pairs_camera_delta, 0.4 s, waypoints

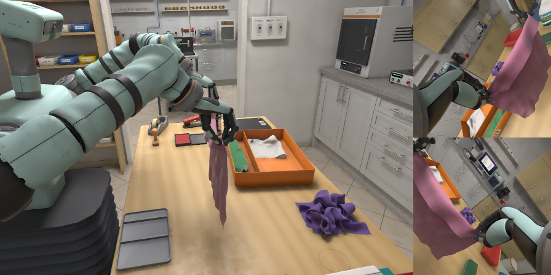R 31 7 582, 17 89 43, 94 -28 20, 0, tips 12 34 103, 17 45 104, 4 46 104. L 1 -88 793, 17 89 43, -95 4 30, 0, tips 13 -33 104, 18 -44 105, 3 -45 105. Base. Camera 1448, -3 -91 -41

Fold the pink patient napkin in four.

R: position x=-1 y=-2 z=-1 rotation rx=+0.0 ry=+0.0 rz=+0.1 thumb thumb_x=+1 thumb_y=+5 thumb_z=-2 index index_x=+0 index_y=-4 index_z=-2 middle middle_x=+0 middle_y=+0 middle_z=+0 | L: position x=-1 y=-2 z=-1 rotation rx=+0.1 ry=+0.0 rz=+0.1 thumb thumb_x=+1 thumb_y=-9 thumb_z=-3 index index_x=+0 index_y=+6 index_z=-2 middle middle_x=+0 middle_y=+2 middle_z=-1 | base forward=+0 left=+0 turn_left=+0.0
